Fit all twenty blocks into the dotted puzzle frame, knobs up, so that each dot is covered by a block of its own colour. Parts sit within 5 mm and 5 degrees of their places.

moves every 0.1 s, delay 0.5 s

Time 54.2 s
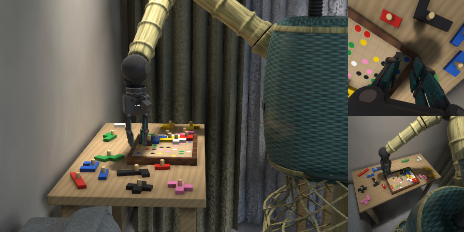C513 R470606630500600501404501472028e506476718

R488506483500491501500
R494503492500496501500
hold
hold
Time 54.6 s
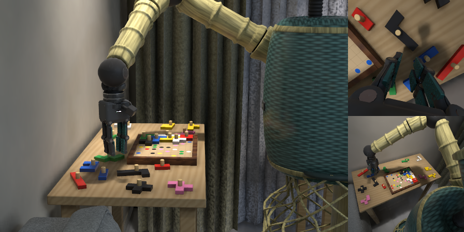C513 R455607608501600501421501439028e496490704

hold
hold
R500506500
R500513500500500500495
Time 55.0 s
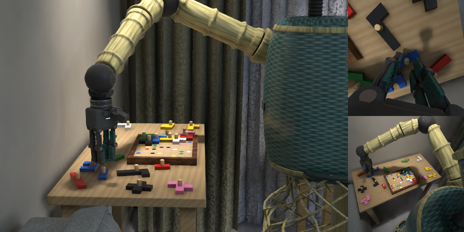C513 R449609599501600501431501428028e492497697

R500516500
R500514500500500500492
R500509500
R500505500500500500480
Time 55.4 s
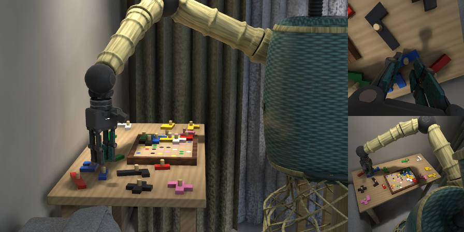C513 R449610599500600500431500428028e492497697

hold
hold
hold
R501499500
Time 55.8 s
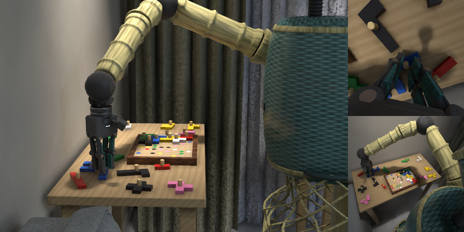C513 R449616599500600500431500428020e491500695

R503495503
R507488508e504491512
R518476520500501500500e510479525
R529467532e517468536
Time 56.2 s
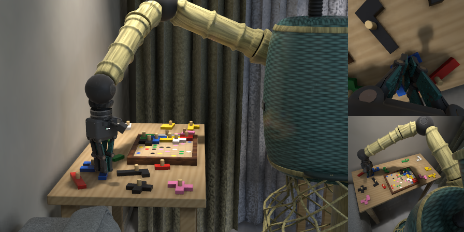C513 R449617599500600500431500428006e491501695

R538470541500501500500e522464543
R542480546500502499500e523468545
R544491549500502499500e523475545
R545497550501502499500e523479544
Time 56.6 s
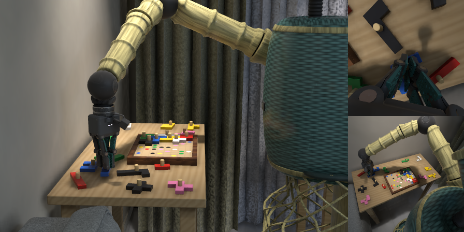C513 R451613602500600500431500428006e492499698

R545499550
R544500549501502499500
R545501549e526486542
R545500550500502499500
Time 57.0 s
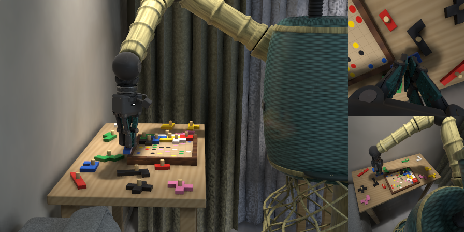C513 R468602620499600499429499429006e501484715

R545500550
R545500549501502499500e532491542
R540502543e529495537
R533504537501501499500e525498531
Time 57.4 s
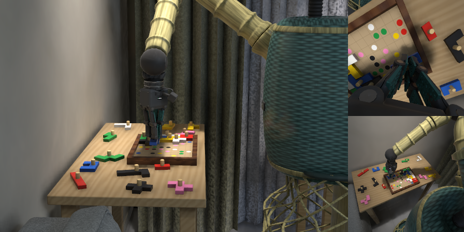C513 R488602642499600500427499431006e512474733

R522505525
R511503513
hold
R501500500
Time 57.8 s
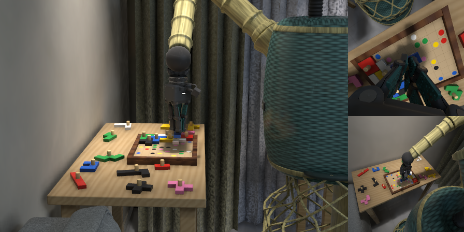C513 R507602663499600499425499433006e526469753

R501500500
hold
R500501500
R500504500500501500500
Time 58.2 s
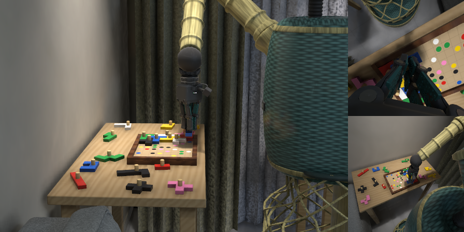C513 R515604673500600500425500434006e534469763

R500508500
R500511500
R501512500
R501510499
R500507499
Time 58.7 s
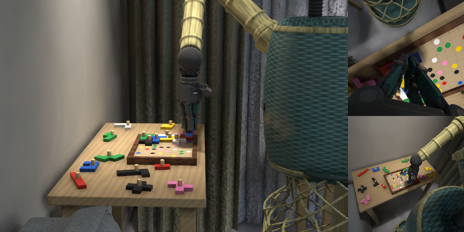C513 R515604673500600500425500434006e534469763

R500506500
R500506500e495505500
R500505500500499500500
R500504501
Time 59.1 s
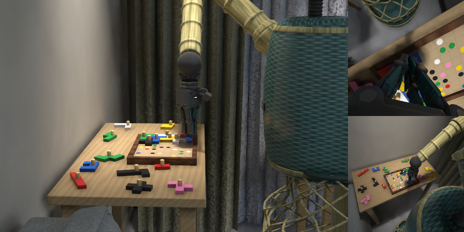C513 R515609673500600500425500434006e531470760

R501503501
R501502500
hold
hold
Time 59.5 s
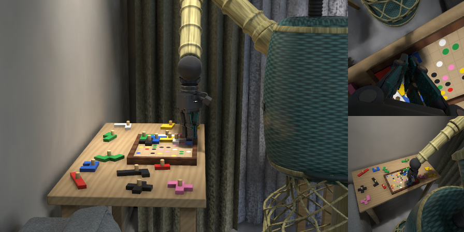C513 R515612673500600500425500434006e528471759

R500500500
hold
hold
hold
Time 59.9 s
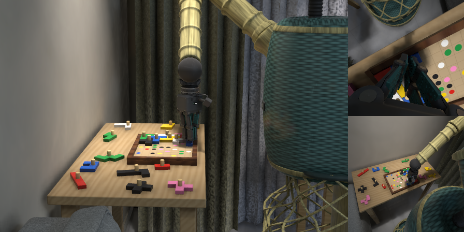C513 R516613673500600500425500434006e527472759

R500500500500500500510
R500500500500500500507
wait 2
R500498499
R500493499
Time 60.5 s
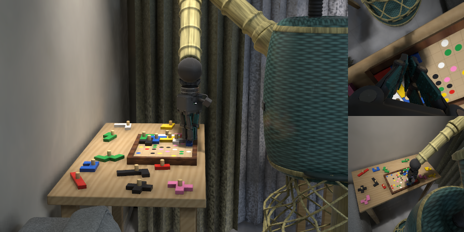C513 R516613673500600500425500434006e527472759

R499488499500499500500
R496485498
R488486494500497500515
R475492488500493500500e492505496
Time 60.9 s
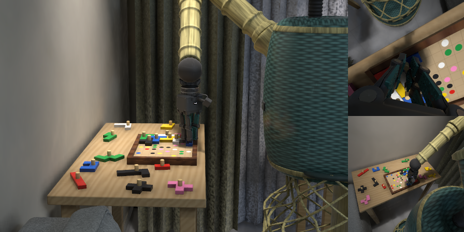C513 R516613673500600500425500434013e527472759

R463499482500489500500e481512490
R453501477500487500500e474516485
R448500475500486500500e473518483
R447500474500485500500e473519482
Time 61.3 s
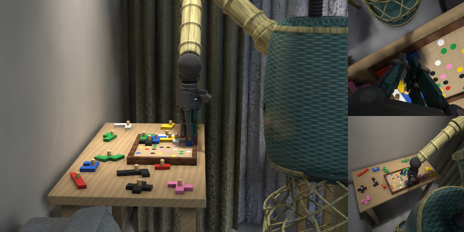C513 R515608673500600500426500433013e530470761

R447500474500485501500e474520481
R446500475500485501500e475520480
R447500475500486501500e476521480
R447501474499486501500e476522478
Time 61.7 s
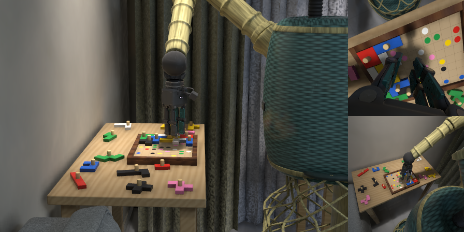C513 R499607665500600500437500423028e523474757

R449503476499486501500e477522477
R454506478500487501500e478522477
R465508483500490501500e483519482
R479506490500494502500e490512489
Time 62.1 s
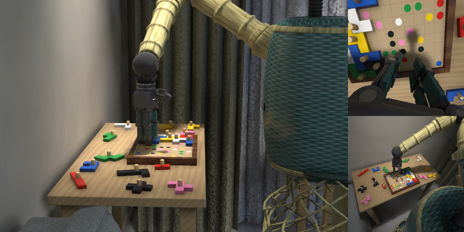C513 R476606654501600501456501410028e512483748

R490504496500497502500e496505495
R497501498
hold
hold
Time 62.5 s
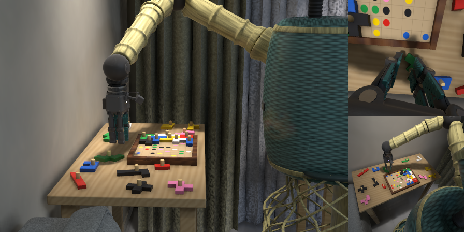C513 R454608644501600500476501403028e501493738

hold
hold
R500506500
R500513501500500500495
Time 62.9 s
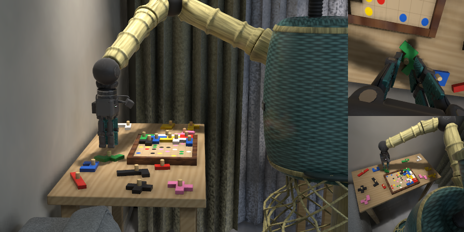C513 R448610641500600500482500402028e498497735

R500515501
R500513500500500500495
R501509499
R501505499500500500480
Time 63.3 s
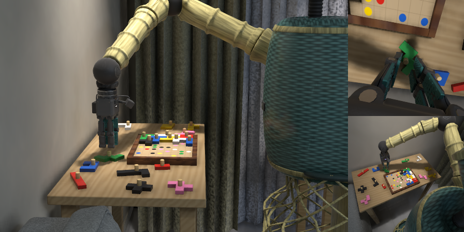C513 R448610641500600500482500402028e498497735

R500502500
hold
hold
R501500500
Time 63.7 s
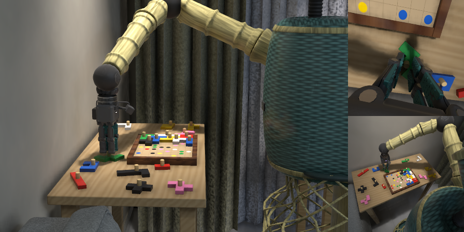C513 R448615641500600500481500402020e497499734

R501496500500501500500
R503489501500504500500
R508476504500513500500e510484508
R513467508500523500500
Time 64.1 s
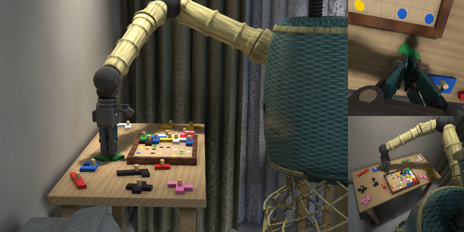C513 R448617641500600500481500402006e496500733

R519470512500532500500
R524480515500540499500
R526491516500544499500e521470504
R526497516500545499500e520472500
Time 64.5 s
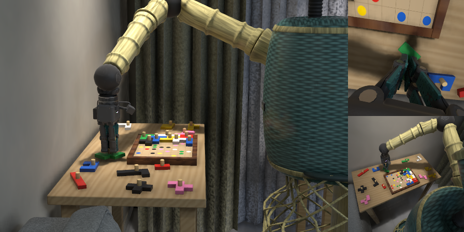C513 R449613641500600500476500403006e497498734

R526500516500544499500e520471496
R526499515500545499500e521470493
R526499516500545500500e522470490
R526500517501544500500e523470487
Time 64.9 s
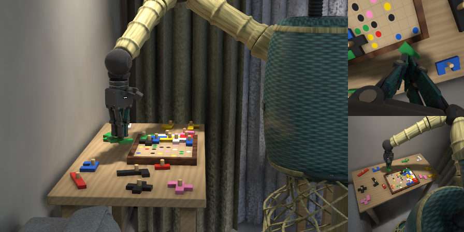C513 R458602647499600500430500429006e506484737

R526500516501544499500
R526499515500544499500
R526499515500544500500
R525500516500544500500
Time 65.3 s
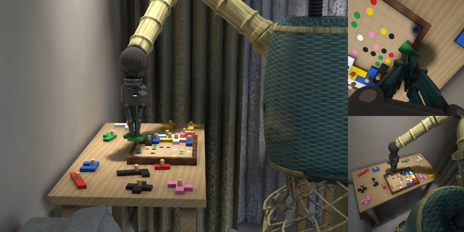C513 R469602654500600500401500490006e515471736

R523502514500540499500e521478477
R519503512500533499500e515485480
R512503508501522499500e509490485
R506502504501511499500e504496491
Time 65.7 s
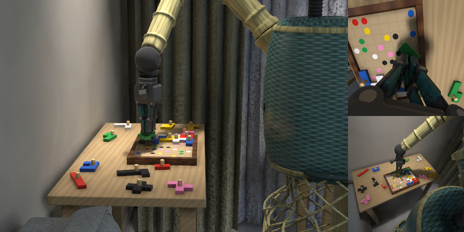C513 R481603662500600500416500555006e526458729

R502501501e501499496
Re500499499
hold
hold
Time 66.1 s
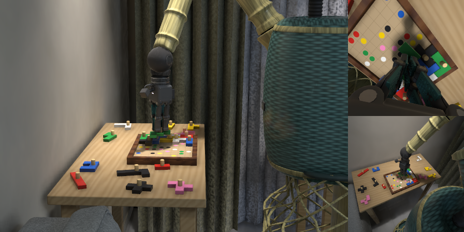C513 R490604668500600500458500591006e536447718

R500504500500498500500
R500508500500496500500
R500511499500497501500
R500511499500498501500
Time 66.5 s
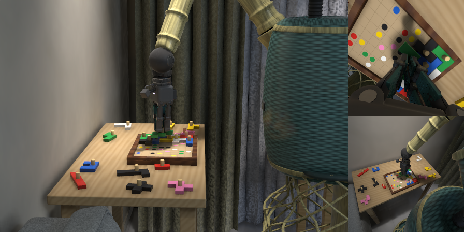C513 R491604668500600500464500593006e537446716

R500510500
R500508500
R500506500
R500505500
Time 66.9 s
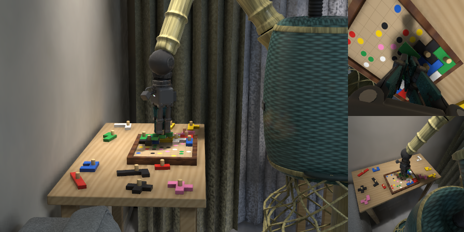C513 R491606668500600500460500592006e535447715

R500505501500501500500
R500505501
R500503501500501500500
R500501500
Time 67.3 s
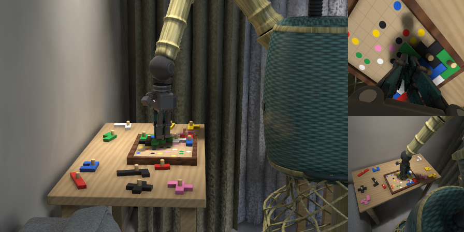C513 R491611668500600500459500591006e532449712

R500501500
hold
hold
R500500500
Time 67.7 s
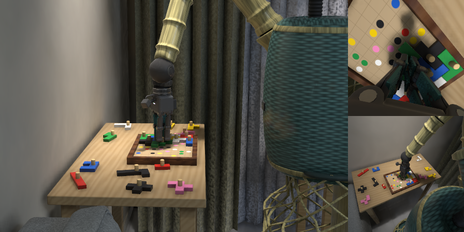C513 R491613668500600500460500592006e531450711

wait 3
R500500500500500500510
R500500500500500500507
hold
hold
R500498499
R500493500
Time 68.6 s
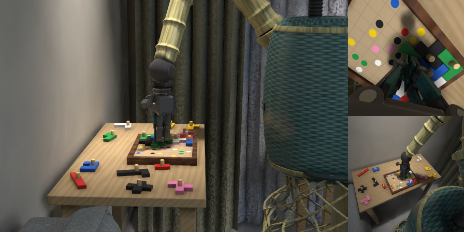C513 R491613669500600500461500592006e531450710

R500488498500499500500
R501485494500496500500
R503487485500490500515
R505493469500480500500
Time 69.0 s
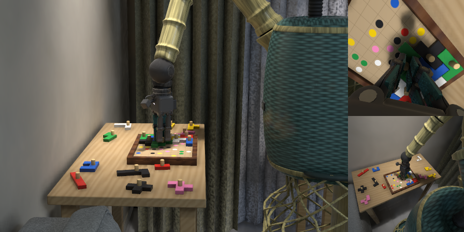C513 R491613669500600500461500592013e531450710

R507498454500470500500
R508500442500463500500e480514487
R509500437500459500500
R510500436499457500500
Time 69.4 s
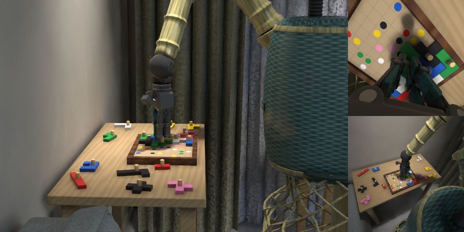C513 R491608667500600500458500591013e534448713

R510500435499457500500
R510500435500457500500e472526479
R510500434500457500500
R509500435499458500500
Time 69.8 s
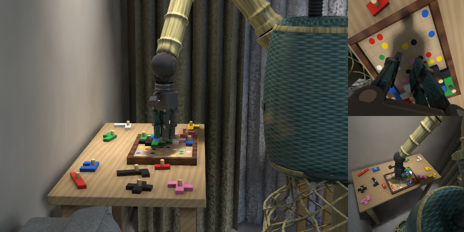C513 R494606649500600501424499565028e529451708

R510501435499458500500e474532472
R510501435499457500500
R509503439499459499500
R509506445499464500500
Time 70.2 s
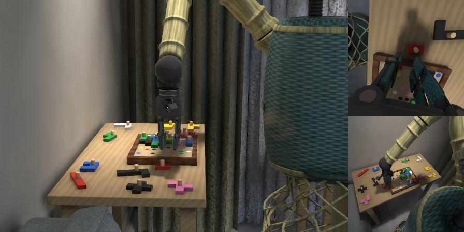C513 R498606620500600501400500505028e518460699

R507508456499472500500e487527472
R504507474499483500500e491519484
R501505489499492500500
R501502497
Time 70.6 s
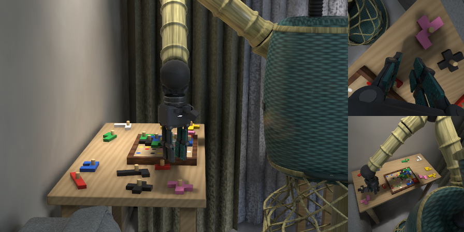C513 R502607591500600501418500443028e507474685

hold
hold
hold
hold
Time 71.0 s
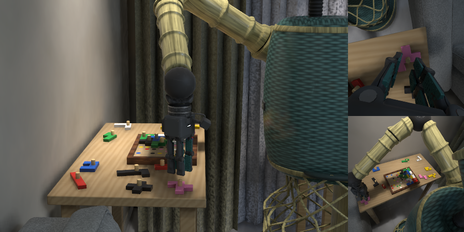C513 R505609572500600501449501414028e501486673

R500506501500499500500
R500512501500499500495
R500515501
R500514500500500500496
R500510500
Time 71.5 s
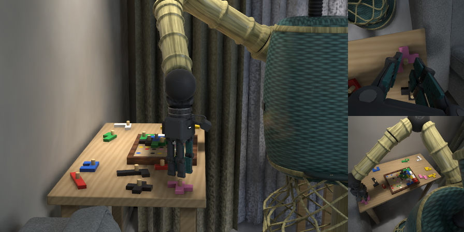C513 R506610571500600500451500413028e501486672

R500505500500500501480
hold
R500500500500500500500
hold
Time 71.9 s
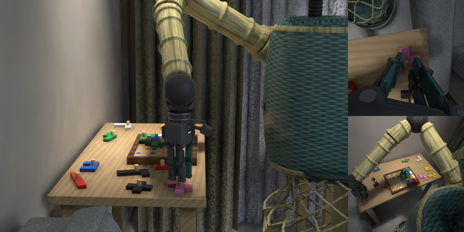C513 R505614572500600500452500412023e500488671

R500499501
R501495503500503500500
R501488507500507500500e503491509
R500477517500516500500e508479519
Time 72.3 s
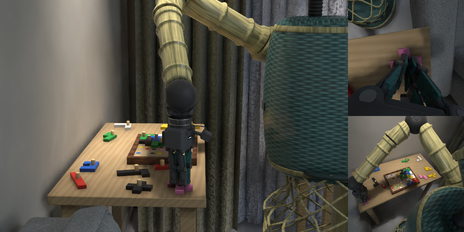C513 R506617572500600500452500412006e500489669

R500468528500526500500e516466527
R502470537500535500500e521461530
R502480542500540499500e524462527
R501490544500541499500e526465521
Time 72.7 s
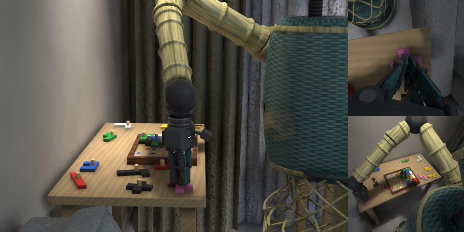C513 R506616572500600500450500413006e500488670

R501497544501542499500e526468516
R502500544501542499500e527470512
R502499544501541500500e528471510
R502499544501541500500e529472507
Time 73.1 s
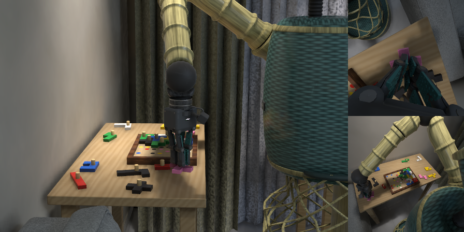C513 R506605584499600500422499437006e507475680

R502500544500542499500
R501500544500542499500
R501500544501542500500
R502500543501542500500
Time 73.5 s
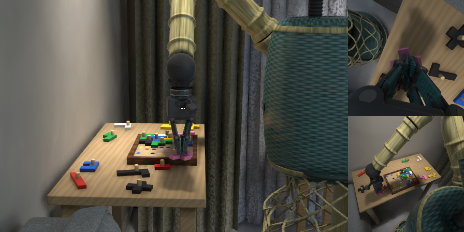C513 R507603603500600499400500497006e519460688

R502499543501541500500
R501499544501541499500e522486503
R501500544501541499500e519488503
R501501544501541500500e519489500
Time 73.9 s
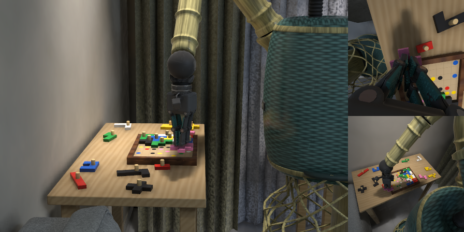C513 R507602623500600499418501557006e531449691

R502501542501540500500e517491499
R502502538501536500500
R501503532501530500500
R501503521501520500500
